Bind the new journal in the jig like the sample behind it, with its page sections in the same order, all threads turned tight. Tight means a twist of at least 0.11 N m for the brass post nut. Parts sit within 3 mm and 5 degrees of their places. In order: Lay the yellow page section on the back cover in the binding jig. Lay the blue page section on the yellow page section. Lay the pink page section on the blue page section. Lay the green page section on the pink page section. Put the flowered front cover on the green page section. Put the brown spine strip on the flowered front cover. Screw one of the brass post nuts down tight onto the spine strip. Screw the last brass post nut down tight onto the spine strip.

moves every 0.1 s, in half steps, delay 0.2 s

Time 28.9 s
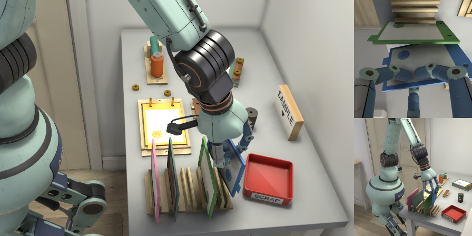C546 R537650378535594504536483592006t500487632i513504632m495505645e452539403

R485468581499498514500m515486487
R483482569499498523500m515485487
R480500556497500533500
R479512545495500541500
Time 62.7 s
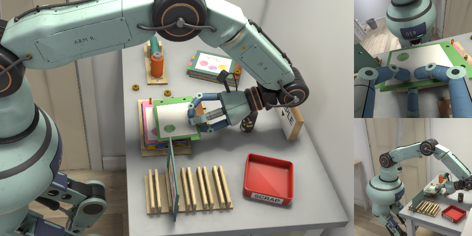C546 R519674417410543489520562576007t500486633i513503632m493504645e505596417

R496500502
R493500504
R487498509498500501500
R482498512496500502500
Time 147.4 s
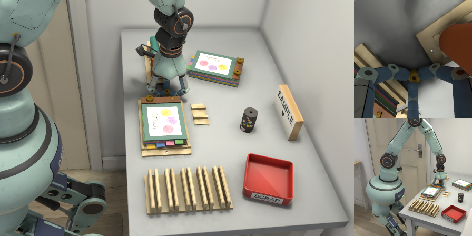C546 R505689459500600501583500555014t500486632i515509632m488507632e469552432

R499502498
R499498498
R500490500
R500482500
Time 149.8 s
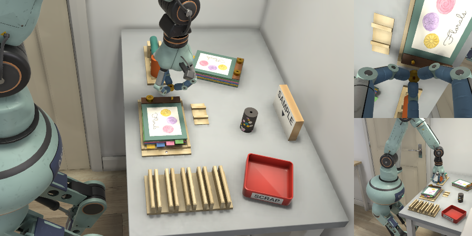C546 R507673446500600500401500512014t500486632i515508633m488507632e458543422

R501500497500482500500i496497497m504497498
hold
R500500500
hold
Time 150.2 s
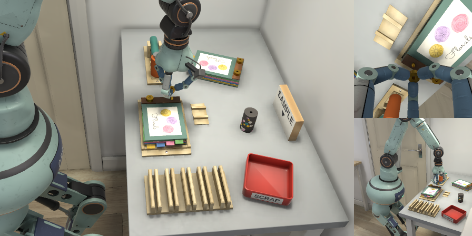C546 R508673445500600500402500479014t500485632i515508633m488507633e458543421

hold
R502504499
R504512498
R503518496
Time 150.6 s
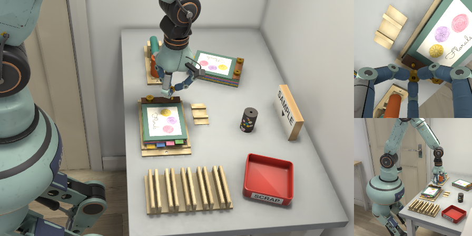C546 R508673445500600500402500480014t500485633i515508632m488507633e458543421

R503522496
R504520498
R502514499
R500510500
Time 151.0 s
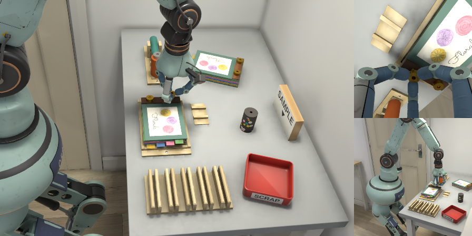C546 R508677444500600500402500480014t500485633i515508632m488507633e461544422

hold
R500502500
R500502500
hold
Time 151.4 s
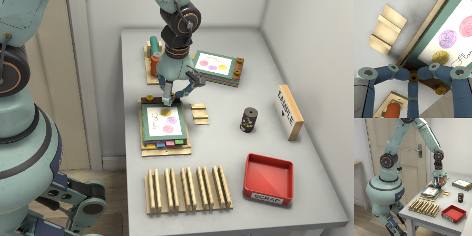C546 R508679444500600500402500480014t500486632i515508632m488507633e463546423

hold
R500502500500516500500
R500502500500536500500
R500502500500568500500
R502502499498598501500
R501502497498614501500
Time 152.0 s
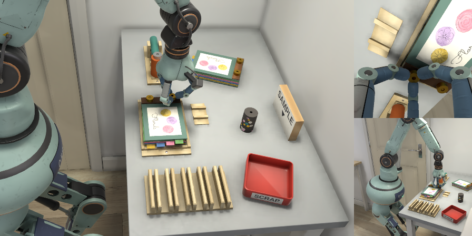C546 R508679444500600500400500493014t500486632i515507632m488507633e463546423

R501502497500618500500
R501502497499616498500i496499498m504496497
R498502496498614501500
R498502496498614501500
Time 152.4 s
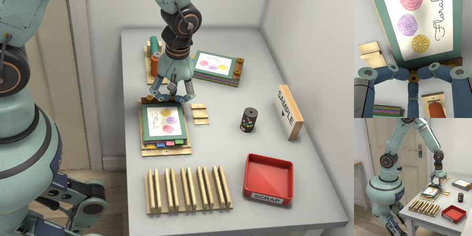C546 R509679444500600500419500559014t500485632i515507632m488507633e463546422

R498502496498618501500
R496502497500616500500
R496502497500614500500
R496502497498614501500
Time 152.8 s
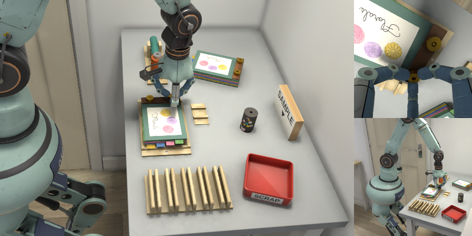C546 R509679443500600500505500600014t500486632i515508632m488507633e463546422

R495502498498616501500
R496502500498614501500
R496502500498616501500
R496502500499614498500
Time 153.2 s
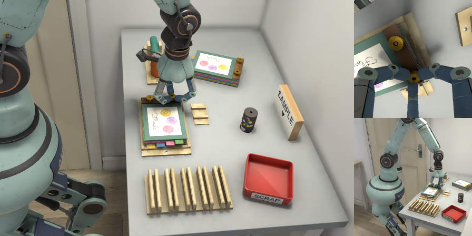C546 R508679443500600500580500560014t500486632i515508632m488507633e463546422

R496502500499614498500
R496502502500616500500
R496502502498616501500
R496502502498616501500
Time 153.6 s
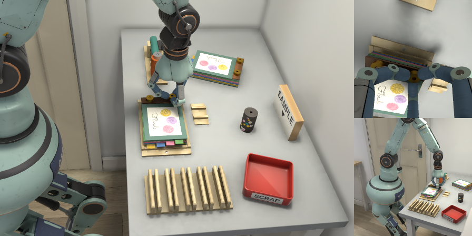C546 R508679443500600500597500478014t500486632i515509632m488507633e463545422

R497502504500614500500
R499502503500618500500
R499502503498616501500
R501502502497614499500
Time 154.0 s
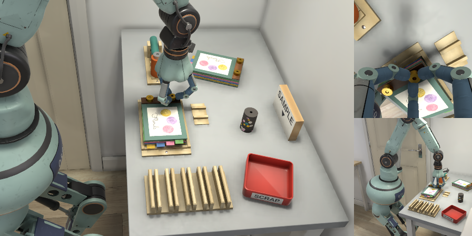C546 R508679444500600500545500410014t500486632i515509632m488507633e463545422

R501502502497616499500
R501502502500616500500
R501502502500608500500
R500502500499568498500
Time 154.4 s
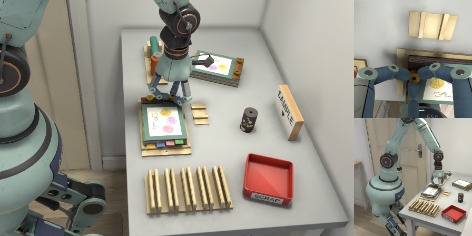C546 R508680444500600500460500409014t500486632i516508632m488507633e463546423

R500502500499524498500
hold
hold
R500502500501496502500t500502499i497499499m503497498
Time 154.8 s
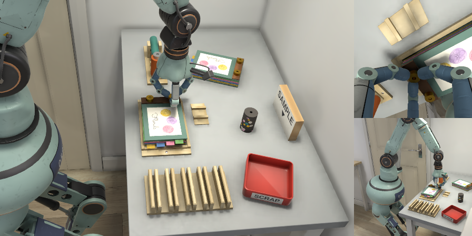C546 R508680444500600500419500441014t500486632i516508632m488507633e463546423

R500502500501486502500t500501500i499500500m501499500
R500502500500448500500t500499500i501500500m499501500
R500502500500410500500t500497500i503501500m497502500
R500502500500390500500t500496500i504502500m497502500
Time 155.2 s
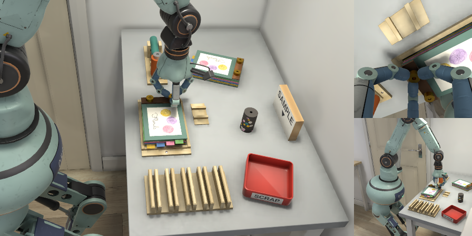C546 R508680444499600501422500438015t500485632i516508632m488507633e463546423

R500500500502390499500
R500500500502390499500t500498500i499500500m497502500
R500500500500390500500
R500500500501390502500t500499500
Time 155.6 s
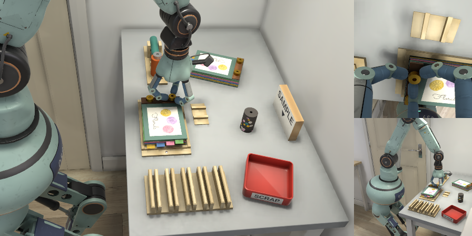C546 R508680444500600500486500401022t500482632i519510632m485509633e463546423

R500500500501388502500i499500500
R499500498502392499500
R499500498502390499500
R500500500501390502500
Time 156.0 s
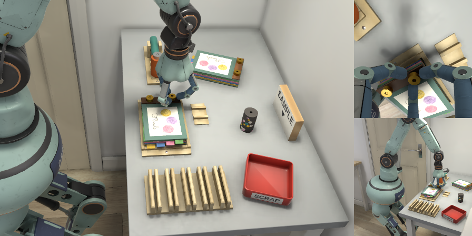C546 R508680444499600500564500423023t500480632i517510632m483510633e464546423

R500500500501392502500
R500500500500388500500
R502500499502388499500
R500500500503390501500
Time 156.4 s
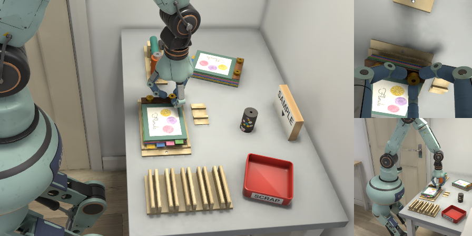C546 R508680444499600500599501485024t500480632i517510632m483510633e463546423

R500500500500392500500
R500500500500390500500
R500500500500390500500
R502500499500390500500
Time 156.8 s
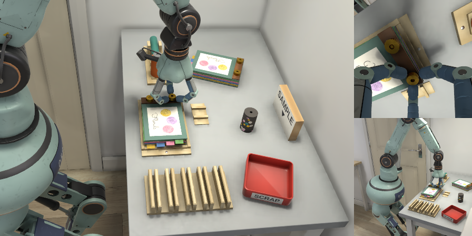C546 R508680444500600500569500572024t500480632i517510632m483510633e463546423

R501500502501392502500
R501500502501392502500
R500500500502390499500
R500500500502390499500
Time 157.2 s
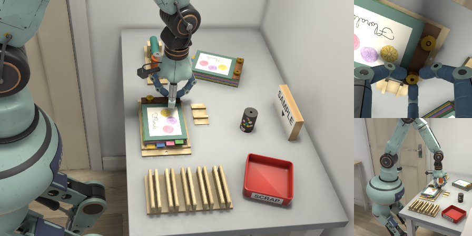C546 R508680444500600500503500600024t500480632i517510632m483510633e464546423

R500500500502388499500
R500500500500392500500
R500500500500392500500
R498500501501388502500
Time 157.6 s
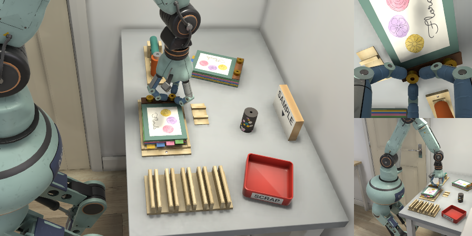C546 R508680444500600500421500561024t500480632i517510632m483510633e464546423

R500500500501396502500
R500500500502436499500
hold
R500500500500496500500
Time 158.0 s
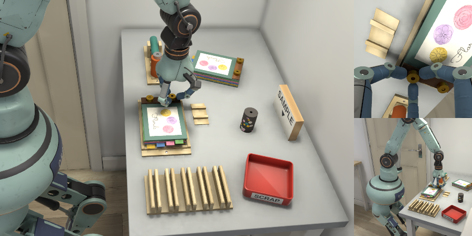C546 R508680444499600500401499484024t500480632i517510632m483510633e464546423

hold
hold
R500500500500506500500t500505500i496498500m504497499
R501500497500510500500m504497499
